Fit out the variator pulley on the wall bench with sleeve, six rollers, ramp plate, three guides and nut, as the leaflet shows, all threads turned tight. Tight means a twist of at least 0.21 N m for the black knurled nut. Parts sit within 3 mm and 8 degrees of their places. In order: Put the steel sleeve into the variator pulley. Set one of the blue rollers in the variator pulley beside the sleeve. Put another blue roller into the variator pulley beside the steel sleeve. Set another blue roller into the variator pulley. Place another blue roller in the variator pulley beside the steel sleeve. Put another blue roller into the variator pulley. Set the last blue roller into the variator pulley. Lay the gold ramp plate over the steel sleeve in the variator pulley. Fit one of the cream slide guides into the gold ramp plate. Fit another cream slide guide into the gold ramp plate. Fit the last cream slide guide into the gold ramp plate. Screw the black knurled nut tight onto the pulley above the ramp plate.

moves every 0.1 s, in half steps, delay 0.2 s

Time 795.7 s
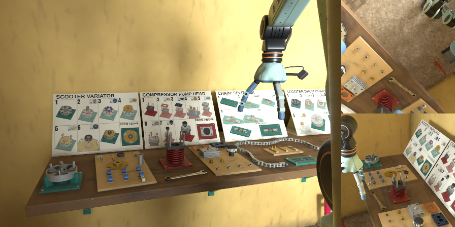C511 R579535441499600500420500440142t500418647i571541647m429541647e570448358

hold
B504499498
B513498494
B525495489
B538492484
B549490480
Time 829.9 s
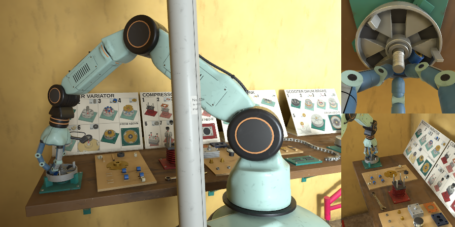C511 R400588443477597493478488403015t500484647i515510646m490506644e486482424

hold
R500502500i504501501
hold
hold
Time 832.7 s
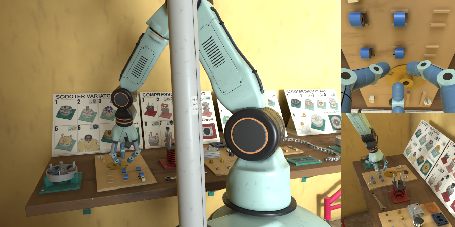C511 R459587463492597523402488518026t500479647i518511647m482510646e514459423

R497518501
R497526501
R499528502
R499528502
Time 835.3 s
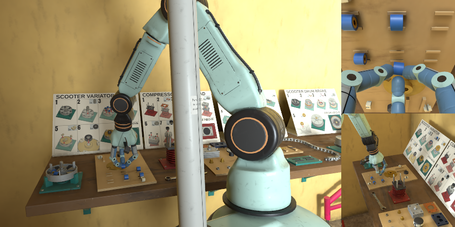C511 R457587463492597523402488516008t500485646i511508646m493504643e514459423

R415452483499478497500
R408462479500478500500
R406470478499478502500i497493498
R406474478499476502500
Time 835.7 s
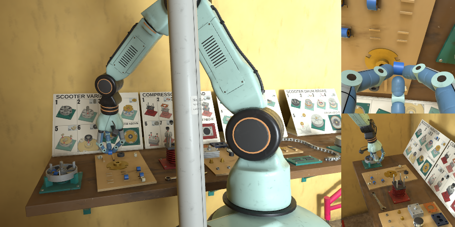C511 R442575460490597521401489503008t500485646i511508646m493504643e510460420

R404480479500476500500
R404488479500476500500
R404500479501476503500
R412514481501478503500
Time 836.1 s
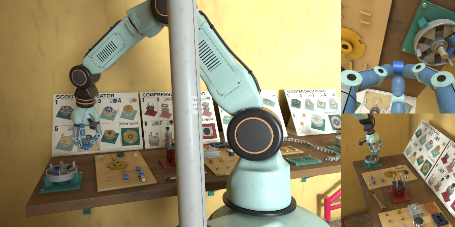C511 R421570455487597519402489486009t500485646i512508647m493504643e500467419

R436534486501484503500
R459552490501490503500
R483552497
R496542500500498500500
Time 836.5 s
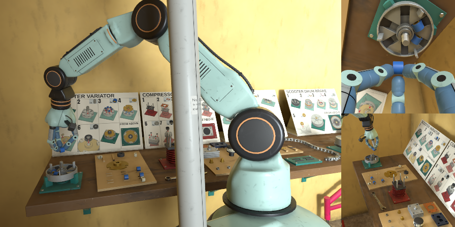C511 R404575451483597517405489472009t500485646i512508647m493504643e489476420

R502526501
R499512502i495493496
R500506500
hold
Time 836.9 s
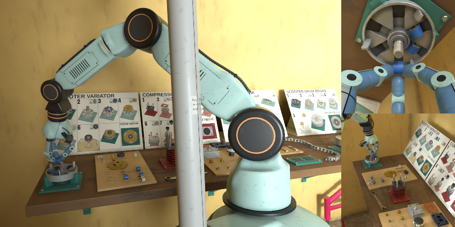C511 R403582451483597517405489471009t500485646i512508647m493504643e487479420

hold
hold
R500508500
R498518499
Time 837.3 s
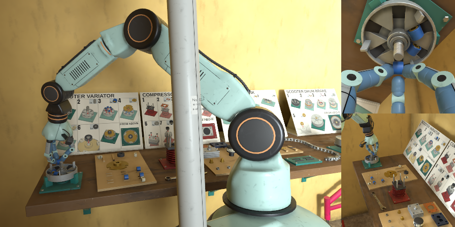C511 R403583451483597517405488471009t500485646i512507646m493504643e487479420

R498522499
R498518499
R500512500
R500508500
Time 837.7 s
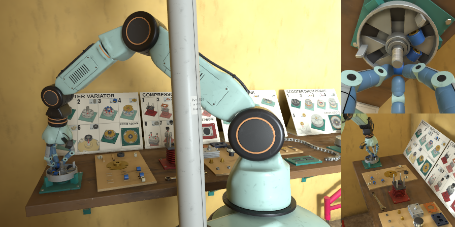C511 R402587451483597517405489471009t500485646i512507646m493504643e485481421

Ri497493497
hold
hold
R500500500
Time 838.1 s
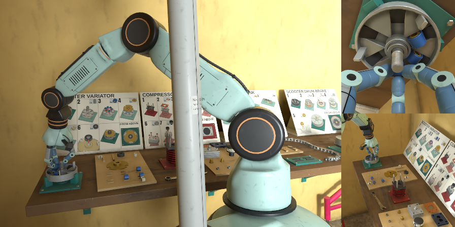C511 R402588451483597517405488471008t500485646i512507646m493504643e485481421

R502496501
hold
R501500503
hold
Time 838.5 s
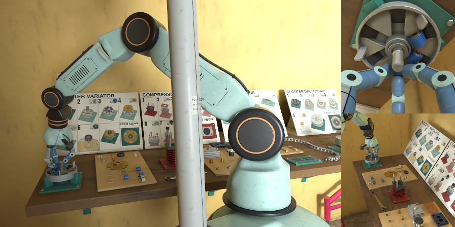C511 R403587451483597517405488471009t500485646i512507646m493504643e485481421

R500502500
R500504500
R500504500
R500504500
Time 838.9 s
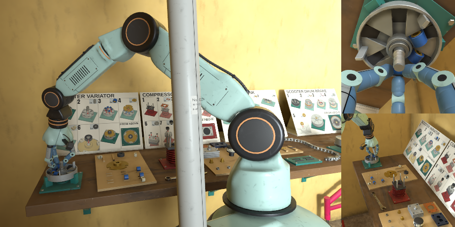C511 R403587451483597517405488471009t500485646i513507646m493504643e485481421

hold
hold
R500496500
R500490500
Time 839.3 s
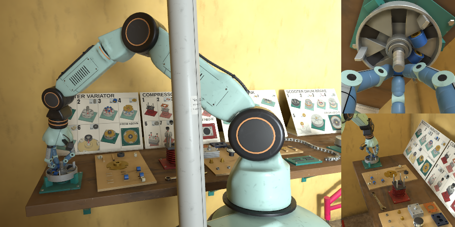C511 R403588451483597517405488471009t500485646i513507646m493504643e485481421

R500484500
R500484500
R500488500
R500494500
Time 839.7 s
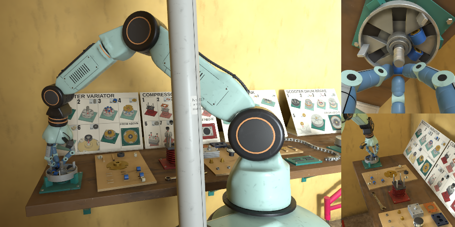C511 R403585451483597517405488471009t500485646i513507646m493504643e486480421

hold
hold
hold
R498506499
R497514498
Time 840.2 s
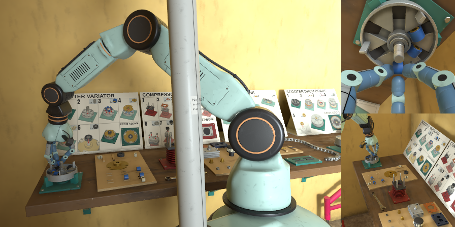C511 R403584451483597517405488471009t500485646i513507646m493504643e486480420

R497516498
R498514499
R500510500
R502508501
